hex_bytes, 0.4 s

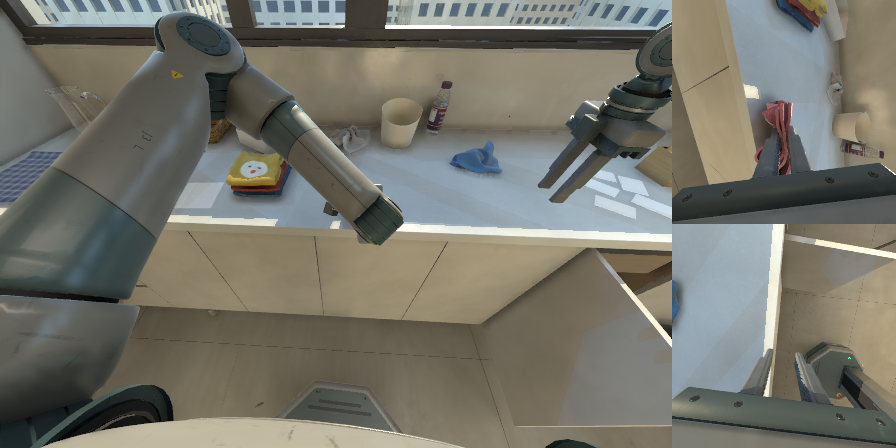R 488 324 397, 0 100 0, -10 0 -100, 40. L 78 446 463, 3 64 77, 3 -77 64, 14. Base. Head 6 48. Camera 527, 0 74 67, 100 0 0

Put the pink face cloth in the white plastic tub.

800800800800800800B06841A7E7869CE8047FBE93800800800800800
